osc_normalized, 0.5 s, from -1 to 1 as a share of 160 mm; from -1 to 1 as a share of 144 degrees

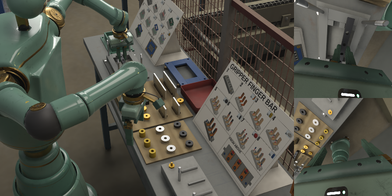R 471 -245 220, 0 0 -100, -17 -98 1, 110. L 325 422 70, 1 -1 -100, -92 -40 0, 16. Base. Camera 607 -1144 1041, -8 79 -61, 100 9 -2

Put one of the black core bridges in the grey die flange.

[0.000, 0.000, 0.000, 0.000, 0.000, 0.000, -1.00, -0.012, 0.016, -0.037, 0.002, -0.002, 0.000, 1.00, 0.000, 0.000, 0.000]
